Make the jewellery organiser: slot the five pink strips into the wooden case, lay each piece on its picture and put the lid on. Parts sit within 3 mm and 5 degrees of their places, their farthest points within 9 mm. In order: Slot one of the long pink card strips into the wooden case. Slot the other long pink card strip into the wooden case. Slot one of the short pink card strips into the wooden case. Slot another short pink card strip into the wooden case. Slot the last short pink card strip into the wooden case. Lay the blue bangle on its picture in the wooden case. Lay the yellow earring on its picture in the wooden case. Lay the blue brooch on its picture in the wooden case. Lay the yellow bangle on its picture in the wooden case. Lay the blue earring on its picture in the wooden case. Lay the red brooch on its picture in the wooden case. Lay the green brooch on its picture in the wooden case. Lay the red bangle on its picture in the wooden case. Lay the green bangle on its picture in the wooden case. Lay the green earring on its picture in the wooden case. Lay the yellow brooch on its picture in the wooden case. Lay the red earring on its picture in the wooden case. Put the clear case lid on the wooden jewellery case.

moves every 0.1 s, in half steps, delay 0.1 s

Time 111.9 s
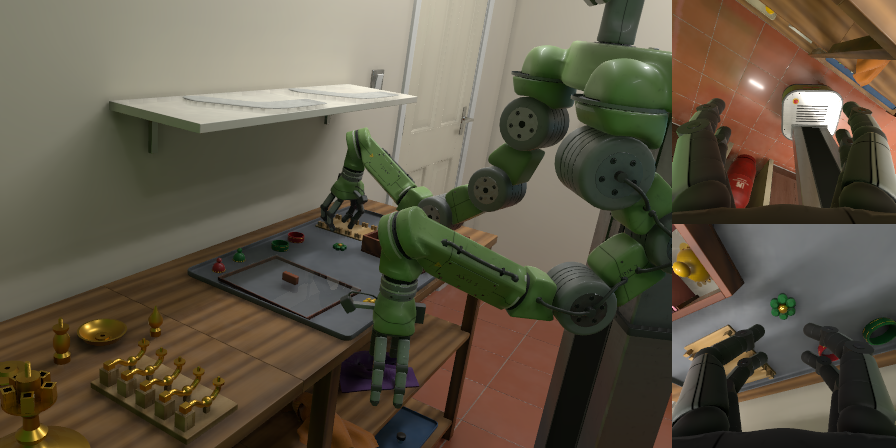C519 R520643672488597519415500448043t518471647i518530647m482529646r482471646e579610610 L537642477500600500505500600126t518574647i518426647m482426647r482574647e612599478

R500520498
R500540498500498500500
R503548496
R503544496502498500500
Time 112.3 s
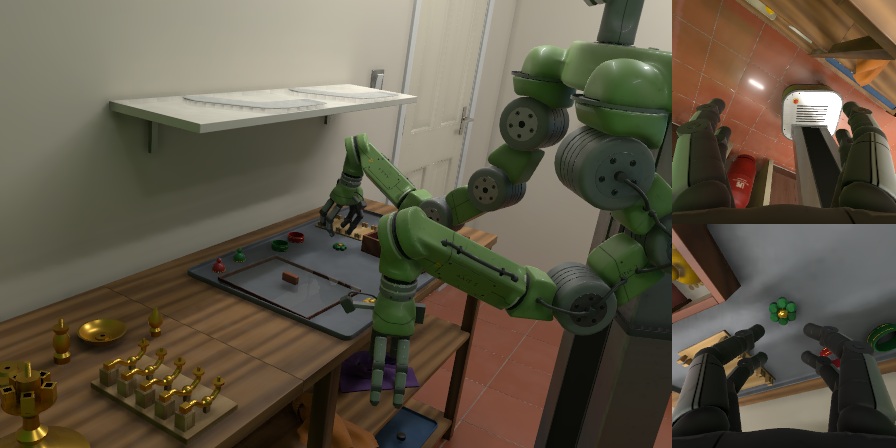C519 R520649672488598519415500447043t518471647i518530647m482529646r482471646e580611609 L537642477500600500505500600126t518574647i518426647m482426647r482574647e612599478

R503540496502498500500
R501534496t500503500i500496499m500497500r500502500
R502522498500498502500t500505500i500494499m500495500r500505500
R502510498t500505500
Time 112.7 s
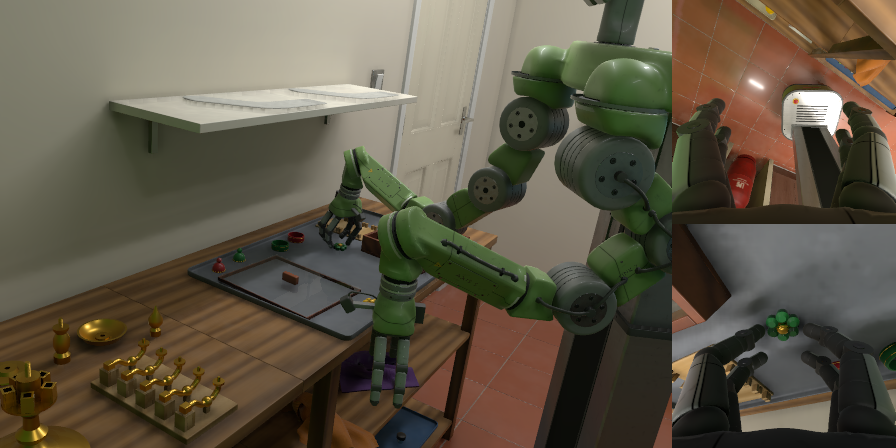C519 R520657672488597519416500446040t518473647i518528647m482528646r482472646e581614608 L537642477500600500505500600126t518574647i518426647m482426647r482574647e612599478

R502504498t500505500i500495500m500495500r500505500
Rt500505500i500496500m500495500r500504500
Rt500502500i500499500m500499500r500501500
Rt500504498i500494498m500496498r500504498
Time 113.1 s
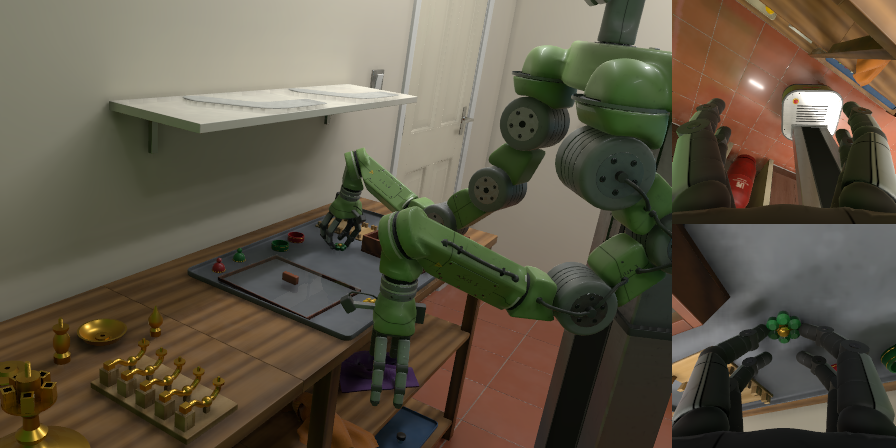C519 R520657672488597519416500446032t518476647i518525647m482522646r482477646e582614608 L537642477500600500505500600126t518574647i518426647m482426647r482574647e612599478

R500504498500500500500
Rt500506499i500493499m500495499r500505499
Rt500506499i500494499
R502500498
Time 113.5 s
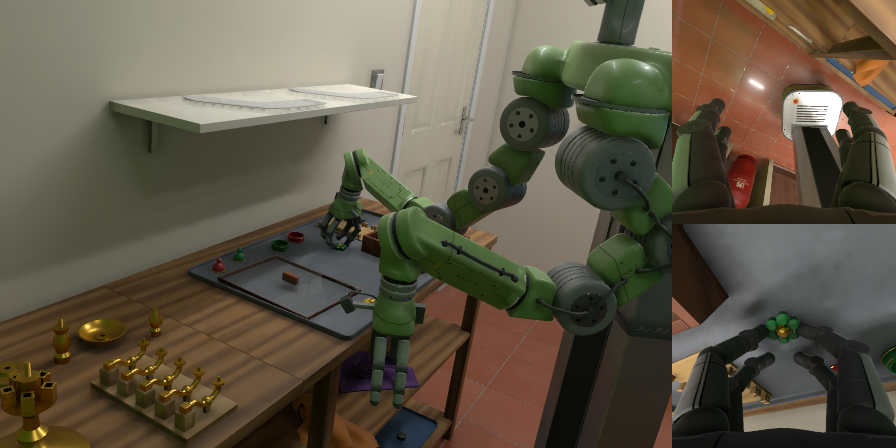C519 R520657672488597519416500446031t518476647i518523646m482518645r482481645e582614608 L537642477500600500505500600126t518574647i518426647m482426647r482574647e612599478

R502496498
R502476498
R506452501t500505499m500501500r500499500
R521430508500502500500
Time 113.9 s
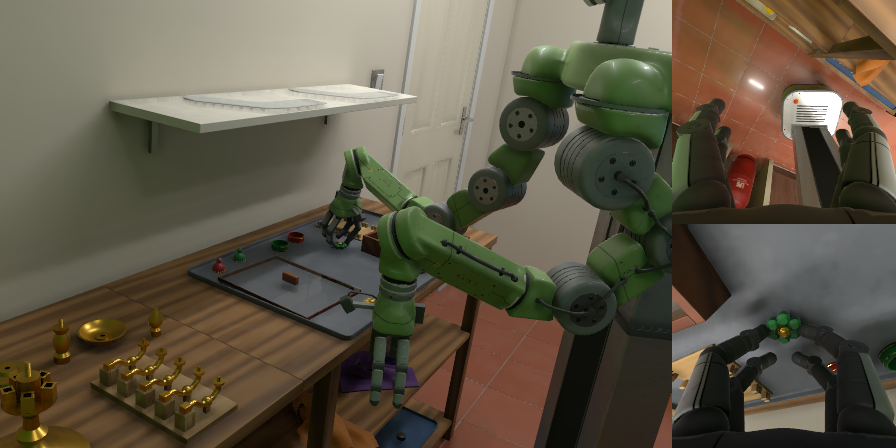C519 R520655672488597519416500446031t518477647i518524646m482517645r482483645e582614608 L537642477500600500505500600126t518574647i518426647m482426647r482574647e612599478

R544424517500506500500
R571446534500508500500
R594478546500510500500
R605498554500512500500
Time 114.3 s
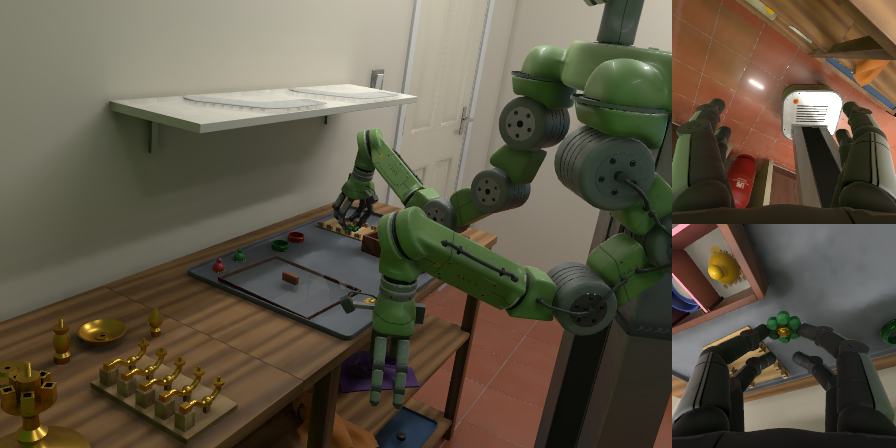C519 R531643677488597520414500449031t518477647i518524647m482518645r482482645e583612610 L537642477500600500505500600126t518574647i518426647m482426647r482574647e612599478

R607500554500514500500
R607498552500514498500
R605498552500512498500
R601496549500512498500
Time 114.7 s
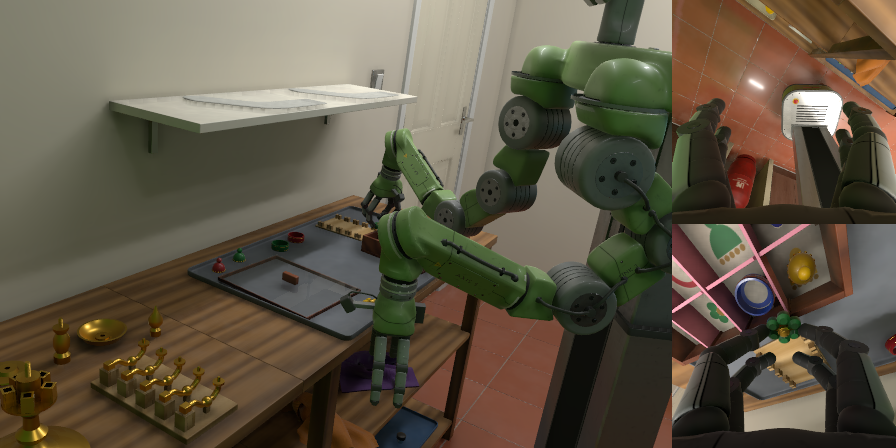C519 R552643688490597521410500457031t518477647i518524647m482518645r482482645e592613613 L537642477500600500505500600126t518574647i518426647m482426647r482574647e612599478

R594498546500512500500
R573498535500510500500
R549498522
R525498510
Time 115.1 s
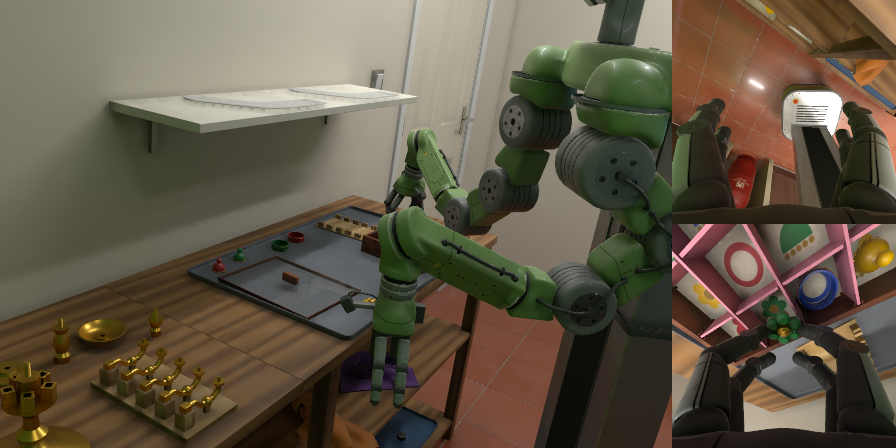C519 R569643697491597521407499464031t518477647i518524647m482518645r482482645e598612617 L537642477500600500505500600126t518574647i518426647m482426647r482574647e612599478

hold
hold
hold
R502508498502502498500
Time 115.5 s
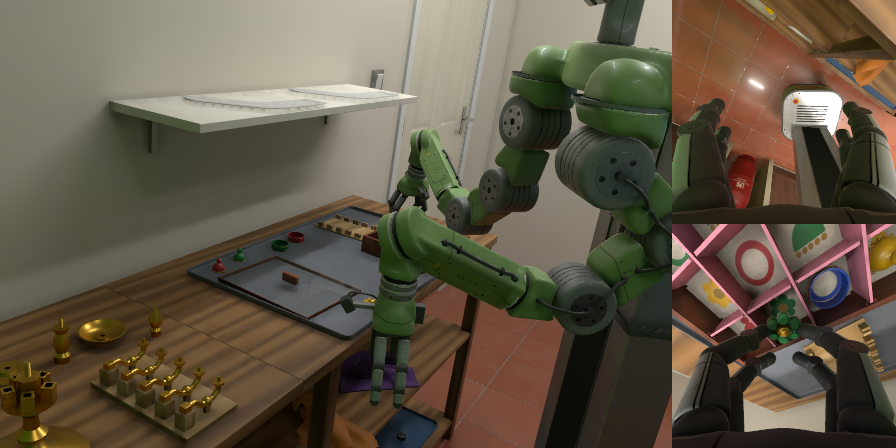C519 R571643698492597521407500464031t518477647i518524647m482518645r482482645e599612618 L537642477500600500505500600126t518574647i518426647m482426647r482574647e612599478

R502520500t500503499i500495499
R502520498500502500500t500501500i500498500
R502512498t500499500i500501500
Rt500499500i500501500m500502500r500498500
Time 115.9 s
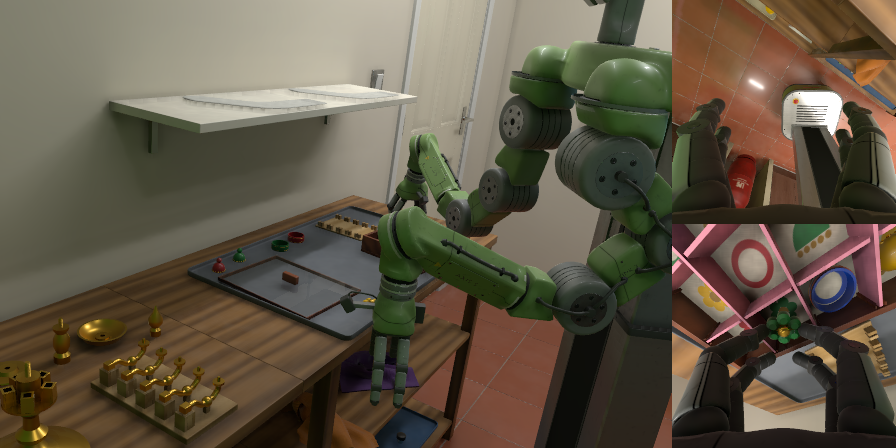C519 R571647698492597521406500465032t518476647i518524647m482518645r482482645e599613617 L537642477500600500505500600126t518574647i518426647m482426647r482574647e612599478

R500502498t500498500i500502500m500503500r500497500
hold
Rm500503500r500497500
R502498498
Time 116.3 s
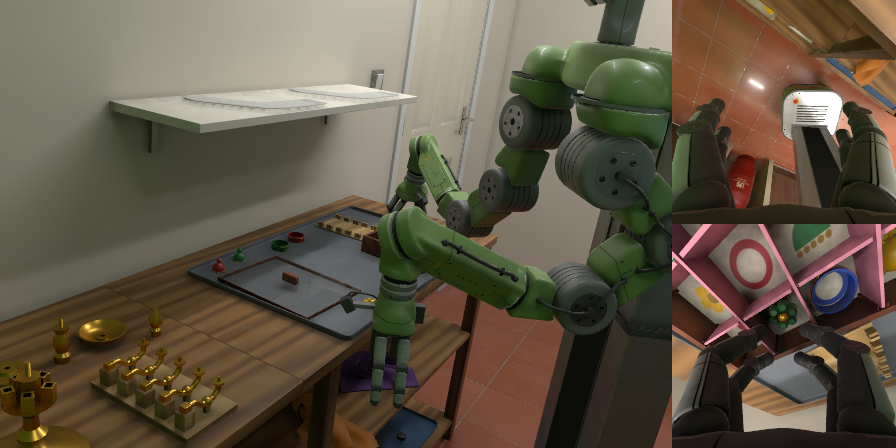C519 R571647698492597521406500465035t518474647i518526647m482520645r482479645e599613617 L537642477500600500505500600126t518574647i518426647m482426647r482574647e612599478

Rm500503501
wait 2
R502480498
R497466495502502500500t500504500i500497500m500499501r500500502
R471470489504506501500t500506500i500491500m500497501r500505502
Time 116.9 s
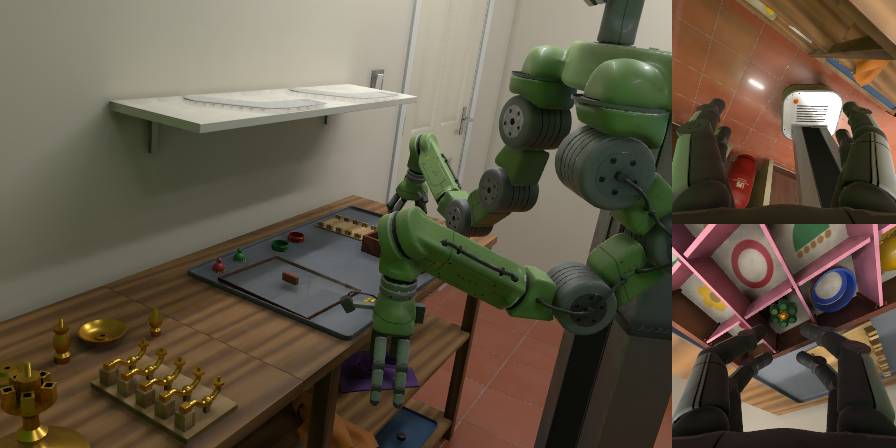C519 R571645698492597521406500466036t518474647i518526647m482523646r482478645e599613617 L537642477500600500505500600126t518574647i518426647m482426647r482574647e612599478

R444488481508512501500t500506499i500489499r500504501
R417496476512518504500t500506500i500494500m500495500r500505500
R401498471513522504500t500506500i500495500m500495500r500505500
R394498468513524504500t500504499i500496499m500495499r500505499
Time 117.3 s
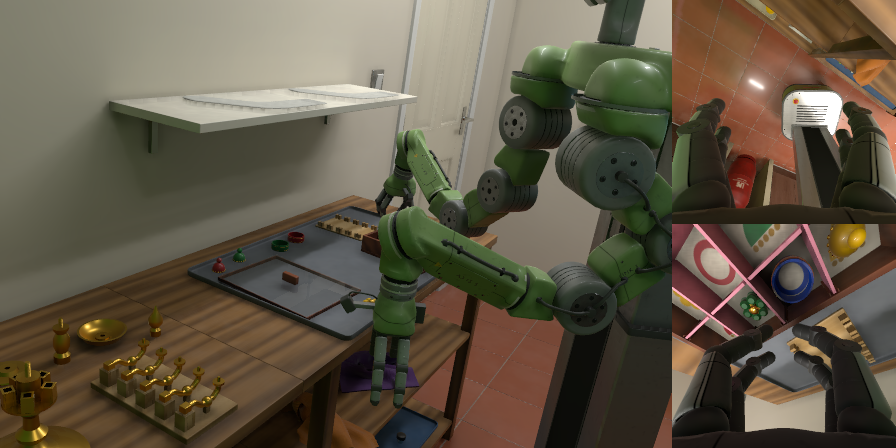C519 R558643695493596528403501475019t518482647i518517647m482519647r482482647e595613615 L537642477500600500505500600126t518574647i518426647m482426647r482574647e612599478

R394498468514524502500t500502500i500498500m500498500r500502500
R396498468514524502500m500498500r500501500
R396496468514524502500m500499500
R396496468516524503500
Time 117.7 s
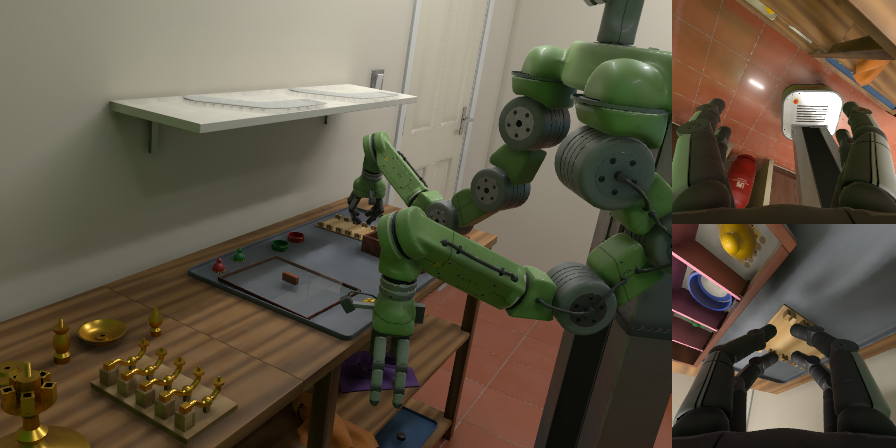C519 R536643689498593538400501492014t518485647i518515647m482516647r482485647e585613611 L537642477500600500505500600126t518574647i518426647m482426647r482574647e612599478

R394498468516524503500
R394498468514524502500
R395496470514524500500
R401496471514522500500
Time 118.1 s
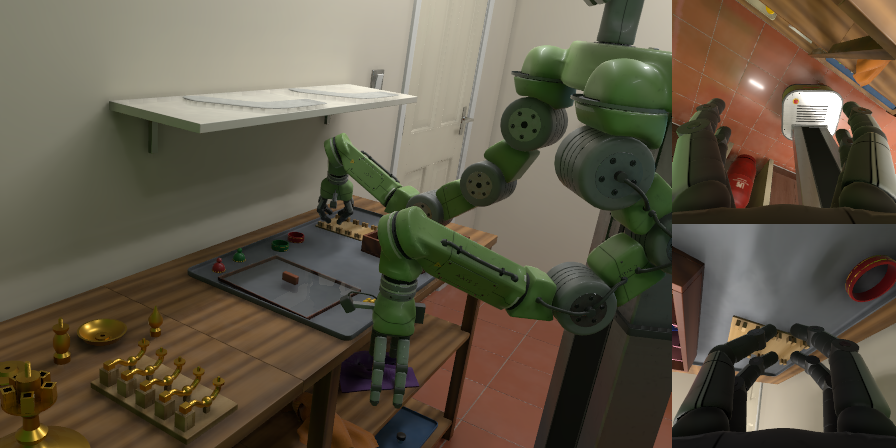C519 R514643683505588547400501510014t518485647i518515647m482515646r482485647e572609609 L537642477500600500505500600126t518574647i518426647m482426647r482574647e612599478

R409498473512520500500
R431498478510516500500
R456496485506510501500
R481498493504504501500
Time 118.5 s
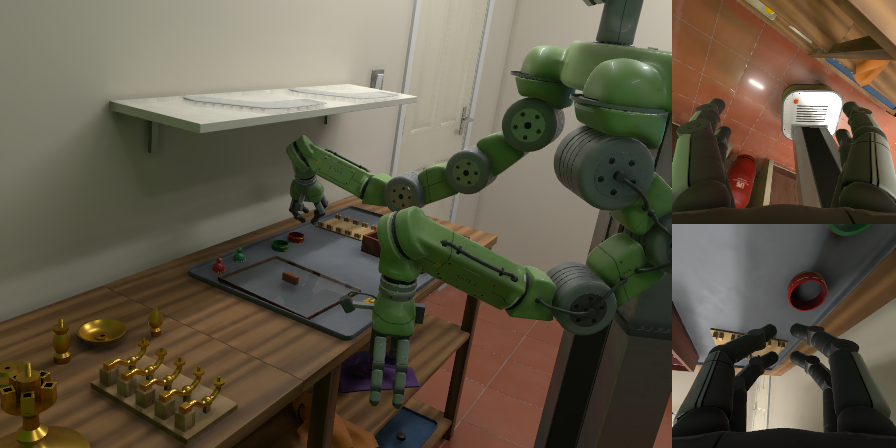C519 R497643679513584553403501523014t518485647i518515647m482515646r482485647e557598609 L537642477500600500505500600126t518574647i518426647m482426647r482574647e612599478

R496496497
R502498498
R502496498500500502500
R502500498
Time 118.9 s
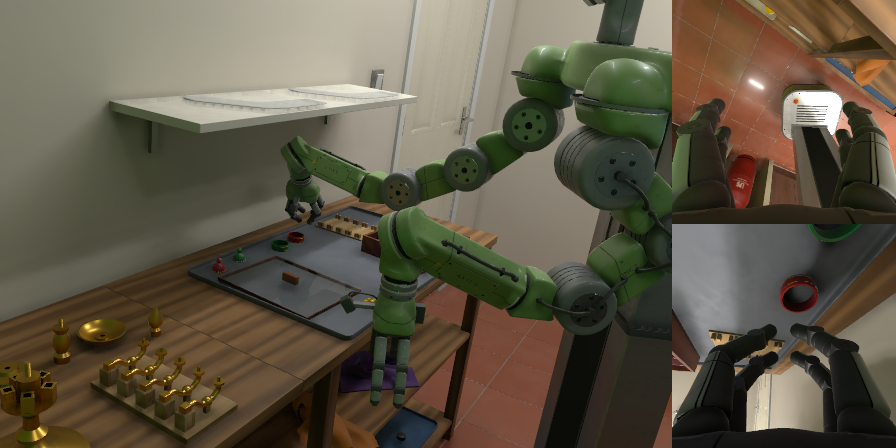C519 R496642679514583553403500524014t518485647i518515647m482515646r482485647e555596608 L537642477500600500505500600126t518574647i518426647m482426647r482574647e612599478

R502514498
R503532496
R505538495
R505536495500498502500
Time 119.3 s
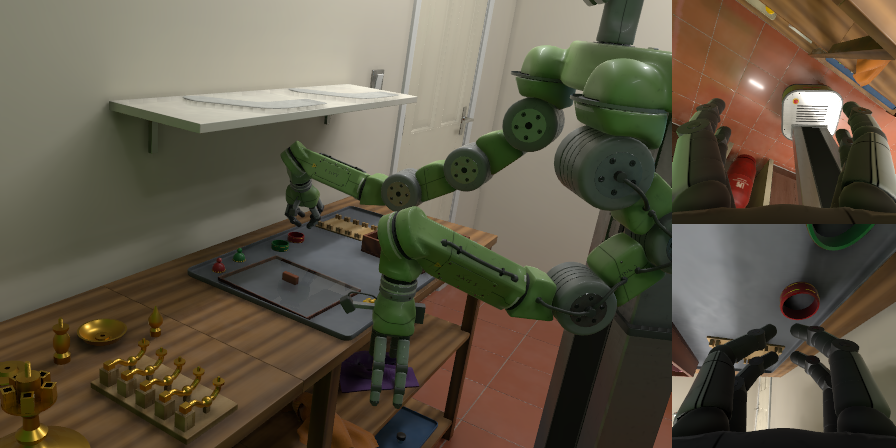C519 R496647678513584553403500524014t518485647i518515647m482515646r482485647e555597608 L537642477500600500505500600126t518574647i518426647m482426647r482574647e612599478

R503532496
R502528498t500504500i500497500m500498500r500503500
R502518498t500506500i500495500m500495500r500505500
R503510496i500495500r500505500
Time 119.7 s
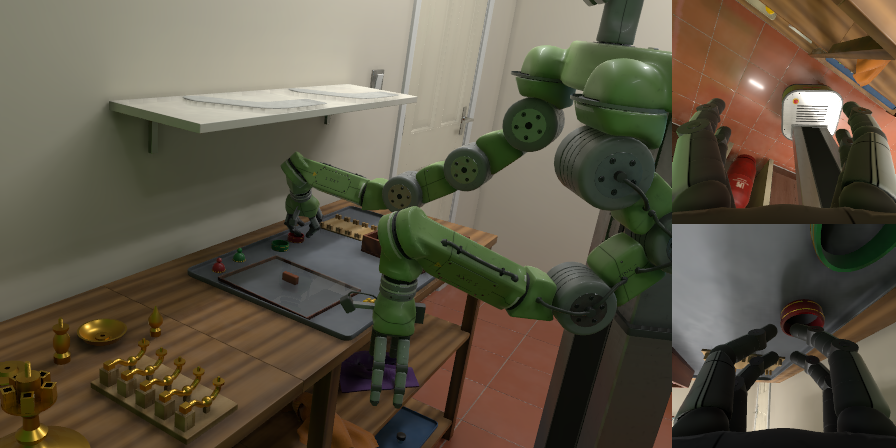C519 R496654678513584553403500524011t518487647i518514647m482514646r482486647e556598608 L537642477500600500505500600126t518574647i518426647m482426647r482574647e612599478

R500502498t500506500i500495500m500495500r500505500
R502500498t500506500i500495500m500495500r500505500
Ri500495500m500495500r500505500
Rt500500499i500499500m500495500r500505500
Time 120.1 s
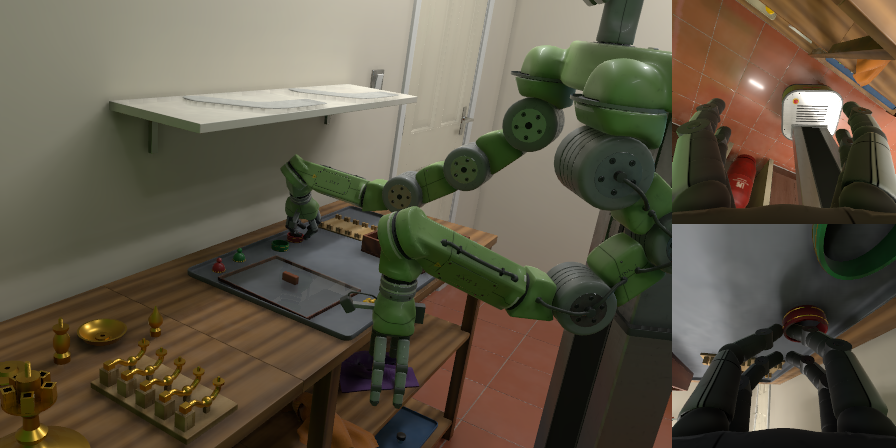C519 R496655678512584553403499523001t518493647i518510647m482508647r482492647e556598608 L537642477500600500505500600126t518574647i518426647m482426647r482574647e612599478

Rt500504498i500494497m500496498r500504498
Rt500509496i500488494m500491495r500510495
R500494498t500513494i500483491m500485492r500515491
R500478498t500513494i500483492m500485492r500515492
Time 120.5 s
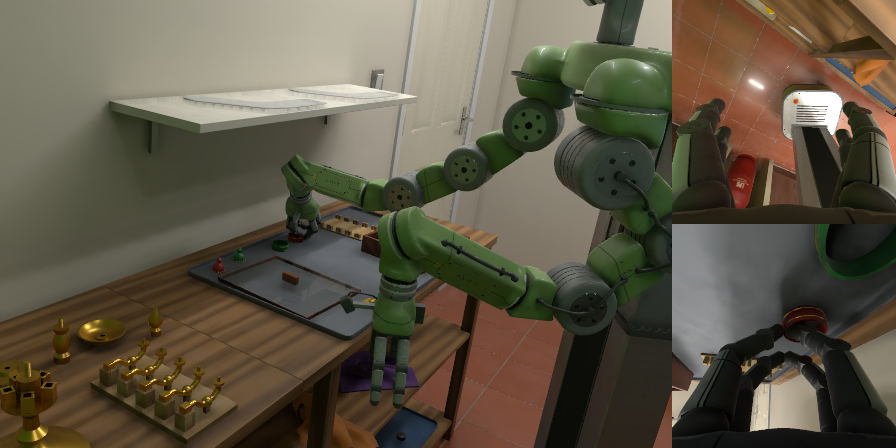C519 R496655678512584553403500523000t518494647i518509647m482506646r482494646e556598608 L537642477500600500505500600126t518574647i518426647m482426647r482574647e612599478

R504454499500502500500i500482492r500515492
R518432499498506500500
R536424500498512498500
R567444501497524495500
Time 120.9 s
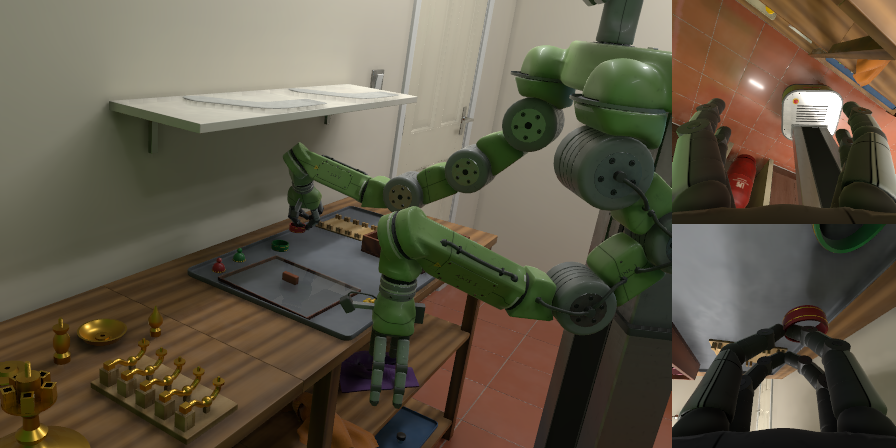C519 R498645678514584552403500526000t518495647i518508647m482506646r482495646e557598608 L537642477500600500505500600126t518574647i518426647m482426647r482574647e612599478

R592472505495534495500
R605492505495538495500
R607496506493538493500
R607498504493538493500
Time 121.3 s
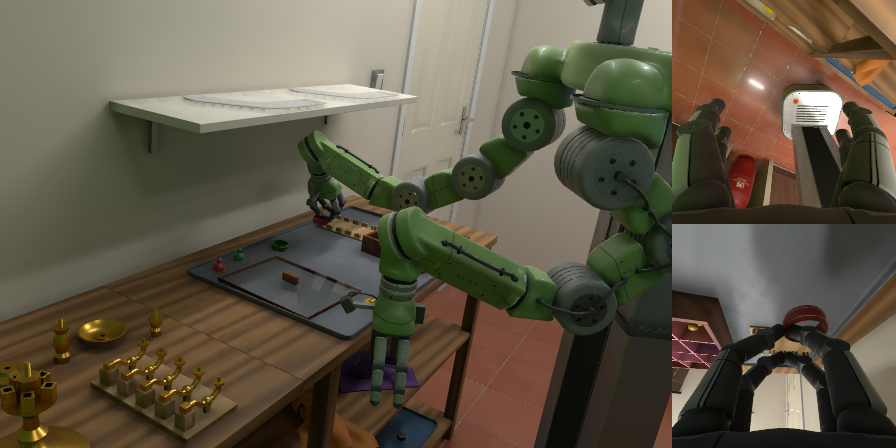C519 R516640679526585545411503546000t518495647i518508647m482506646r482495646e562601609 L537642477500600500505500600126t518574647i518426647m482426647r482574647e612599478

R607496506493540495500
R607498504493540495500
R607496506493540495500
R609498504493540495500
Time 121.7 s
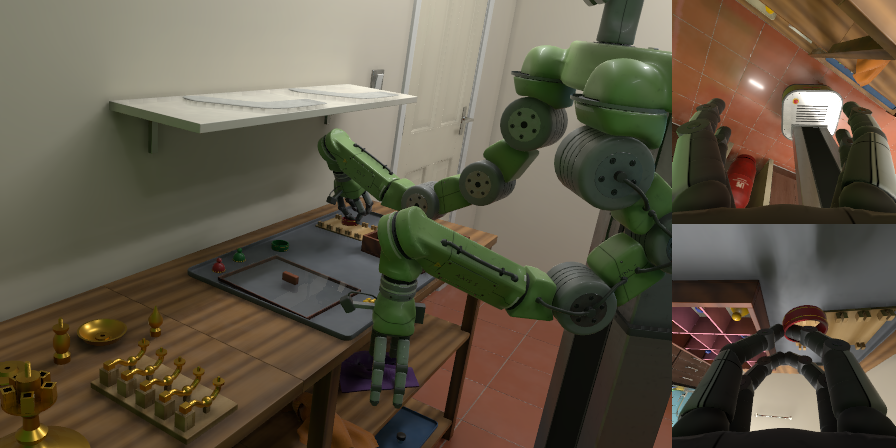C519 R538639680539586532427508567000t518495647i518508647m482506646r482495646e570604612 L537642477500600500505500600126t518574647i518426647m482426647r482574647e612599478

R609498506493540495500
R609498506493538495500
R609498506492538497500
R609496504492538497500
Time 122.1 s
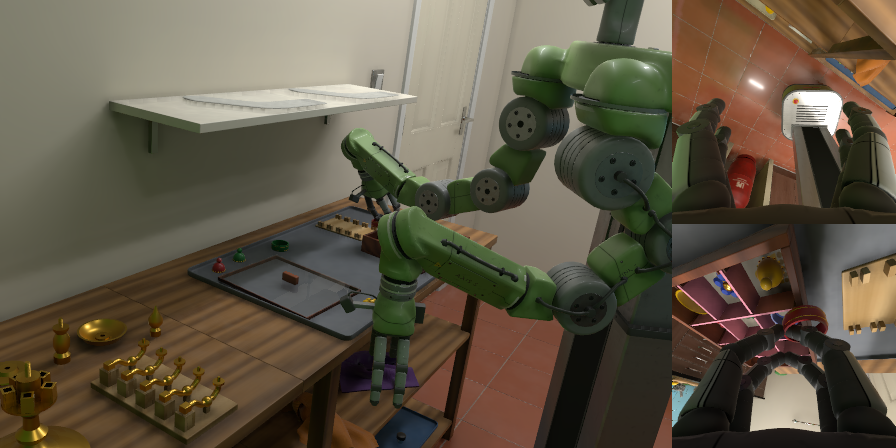C519 R559639681548586516447514584000t518495647i518508647m482506646r482495646e578602614 L537642477500600500505500600126t518574647i518426647m482426647r482574647e612599478

R607496504492538499500
R601496503492536499500
R591498503492532499500
R570498504494526499500
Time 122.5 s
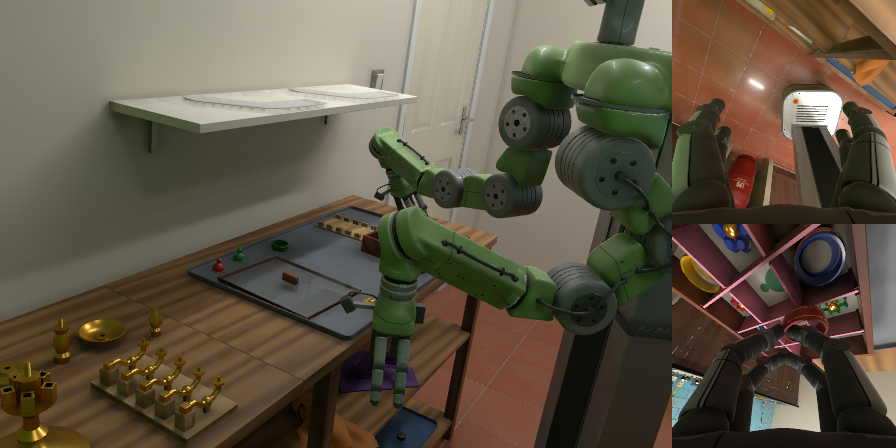C519 R580639681550587498470519594000t518495647i518508647m482506646r482495646e588594617 L537642477500600500505500600126t518574647i518426647m482426647r482574647e612599478

R548498502498518500500
R524496500
hold
hold
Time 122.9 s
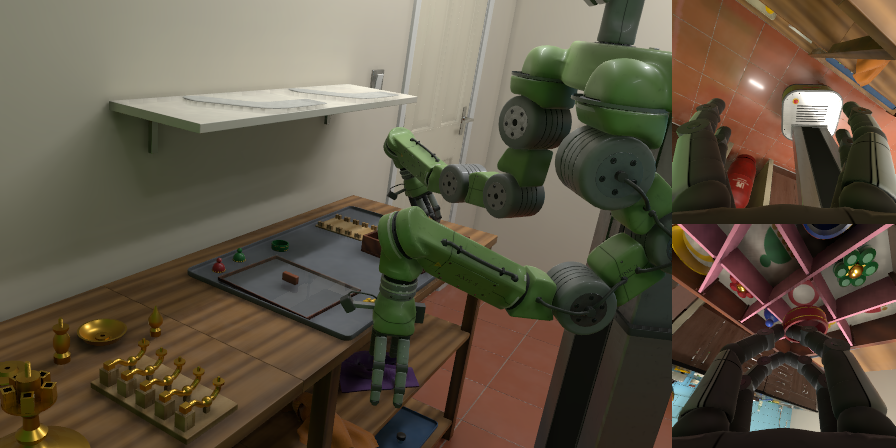C519 R589639682550586491481521596000t518495647i518508647m482506646r482495646e592591619 L537642477500600500505500600126t518574647i518426647m482426647r482574647e612599478

hold
R500520498498500500500e500506502
R503538496e500514502
R503546496500500498500e500522500 Le500500500
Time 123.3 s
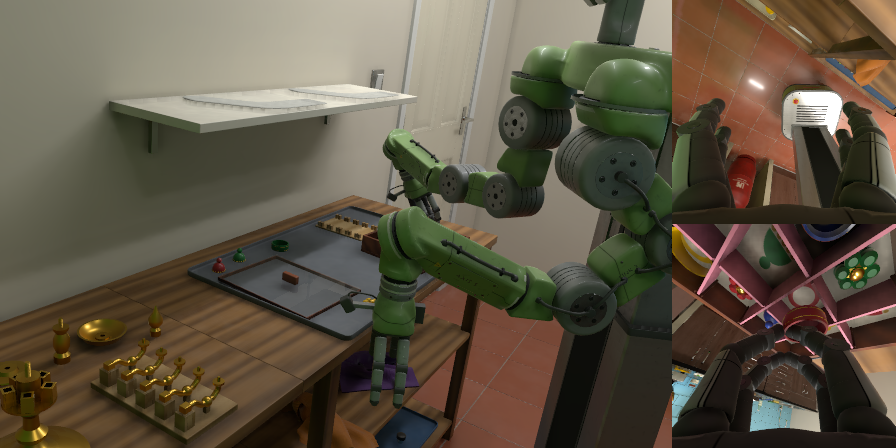C519 R589641681550586490481522596000t518495647i518508647m482506646r482495646e592592619 L537642477500600500505500600126t518574647i518426647m482426647r482574647e612599478

R502538498e500518498 Le500496500
R500526498
R500512498t500509496i500486494m500489495r500511495
R500506498t500503498i500495498m500496498r500504498
